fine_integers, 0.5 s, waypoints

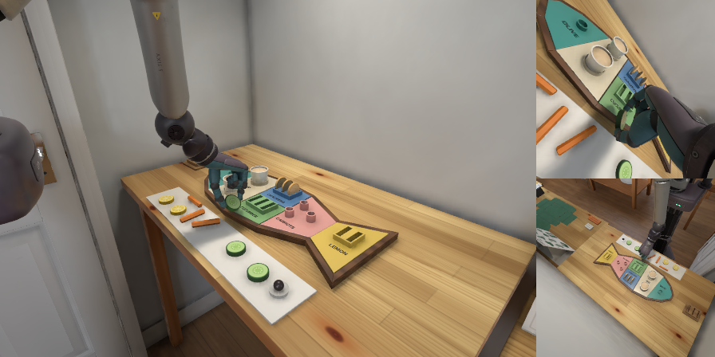R 500 70 72, 2 -17 -99, 99 14 0, 24, tips 15 19 124, 15 72 125, 6 45 65, -10 42 58, -21 41 52. Base. Camera 165 -492 413, 57 71 -40, 77 -64 -2
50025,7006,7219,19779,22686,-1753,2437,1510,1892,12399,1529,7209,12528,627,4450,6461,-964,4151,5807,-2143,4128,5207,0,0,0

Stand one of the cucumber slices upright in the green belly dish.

58247,8645,9543,23788,24334,5026,903,1588,2523,12329,1594,6582,12434,628,4460,6463,-1064,4238,5724,-2094,4095,5224,-5,1,0
